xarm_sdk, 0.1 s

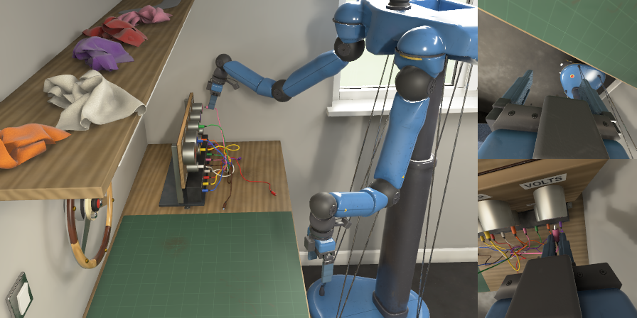R 536 -681 1105, 30 -8 -95, -26 -96 0, 11. L 439 386 982, 0 0 -100, 0 -100 0, 94. Base. Camera 927 1391 1958, -21 -85 -48, -97 26 -3
right.set_servo_cartesian([535.6, -680.6, 1105.1, -179.9, -17.9, -15.2])
right.set_gripper_position(99)
left.set_servo_cartesian([439.3, 386.1, 981.7, -180.0, 0.0, 0.0])
left.set_gripper_position(850)
base.move(0.0, 0.0, 0.0)

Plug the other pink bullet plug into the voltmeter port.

right.set_servo_cartesian([543.4, -682.2, 1105.4, -180.0, -18.2, -15.2])
right.set_gripper_position(0)
left.set_servo_cartesian([439.2, 386.3, 981.7, -180.0, 0.0, 0.0])
base.move(0.2, -0.1, 0.0)
